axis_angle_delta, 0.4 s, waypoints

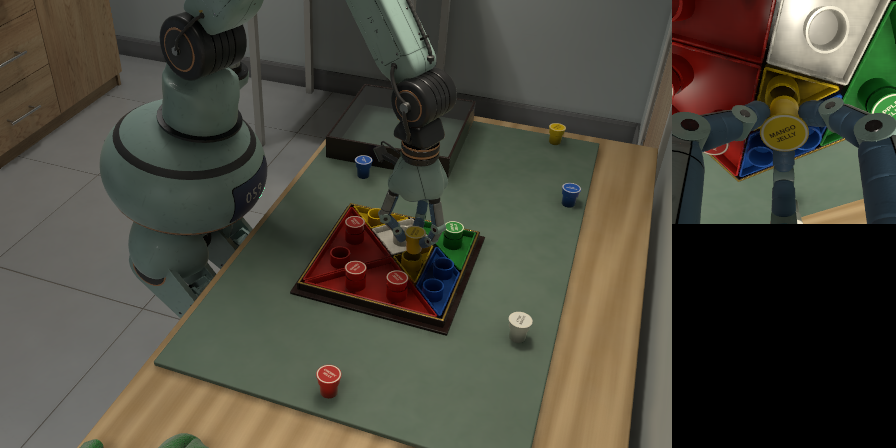R 425 -145 90, 0 0 -100, 86 51 0, 27, tips 0 -21 146, 18 11 146, -21 12 146. Base. Camera 675 -1141 857, -29 75 -59, 93 37 0

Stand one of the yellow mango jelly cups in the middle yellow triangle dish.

position: -0.1 -0.1 -0.6; rotation: -0.94 0.34 -0.03 0.3; gripper: 1.3; thumb: 0.0 0.5 -0.2; index: -0.8 -0.4 -0.4; middle: 0.7 -0.4 -0.3
